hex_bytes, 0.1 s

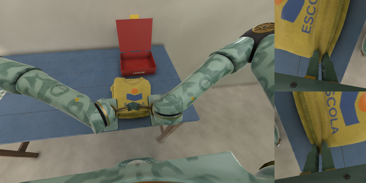R 61 444 206, -11 91 39, -10 -40 91, 8. L -98 444 192, 2 91 42, 10 42 -90, 7. Base. Head -7 54. Camera 509, 0 81 58, 100 0 0

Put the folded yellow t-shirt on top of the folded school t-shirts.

80D7F37E3800800800F657F480C7EA800800800F38800800800800800
